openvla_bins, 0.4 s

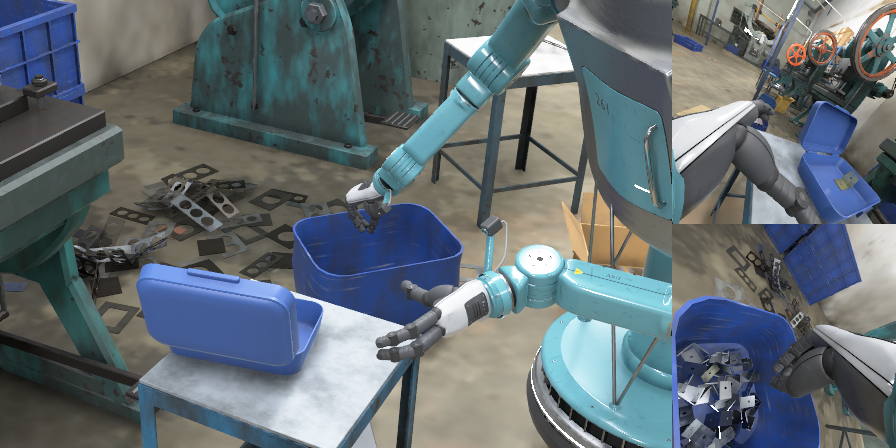R 67 6 2051, 12 75 65, -82 -29 49, 5, tips 15 35 124, 21 54 126, 5 56 125. L 68 123 1254, -94 11 32, 25 -40 88, 96, tips 15 36 106, 21 -130 107, 4 -130 108. Camera 1257, 4 -87 -48

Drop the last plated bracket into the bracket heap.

110 120 64 117 123 135 96 128 119 128 128 138 128 128 138 128 128 128 128 128 128 128 255 128 128 128 128 128 128 128 128 128
